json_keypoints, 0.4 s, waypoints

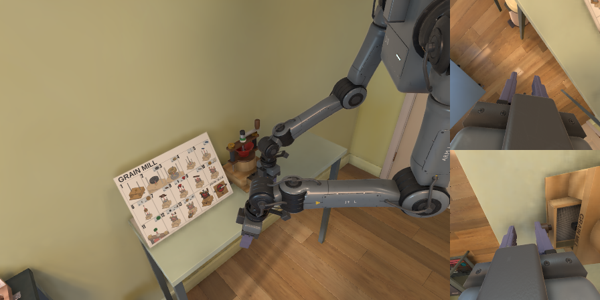R 415 -117 30, 0 0 -100, 81 -59 0, 40. L 434 270 167, 26 2 -97, 6 -100 0, 34. Base. Camera 300 790 908, 25 -77 -59, -96 -25 -9
{"right": {"points": [414.3, -117.4, 150.5, 390.3, -99.6, 30.4, 439.0, -135.4, 30.6]}, "left": {"points": [403.4, 267.8, 282.7, 436.2, 242.8, 166.8, 432.8, 296.9, 166.8]}, "base": [0.0, 0.0, 0.000]}

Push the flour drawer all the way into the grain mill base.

{"right": {"points": [444.0, -139.2, 150.4, 419.9, -121.5, 30.3, 468.6, -157.2, 30.5]}, "left": {"points": [403.6, 267.8, 282.7, 436.3, 242.7, 166.8, 432.9, 296.8, 166.8]}, "base": [-0.1, 0.0, 0.000]}
